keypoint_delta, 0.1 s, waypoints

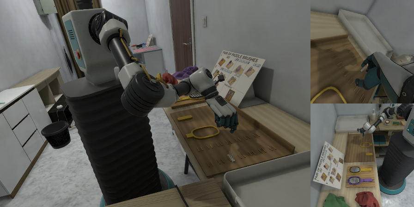R 229 424 592, 0 100 0, 57 0 -82, 27, tips 15 17 124, 15 76 125, 6 43 74, -10 41 66, -21 39 60. Base. Camera 525, -6 42 90, 99 14 0

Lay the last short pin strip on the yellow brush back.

R501510453509499508489499487t500500500i500500500m500500499r500500499l501500499 B500500500
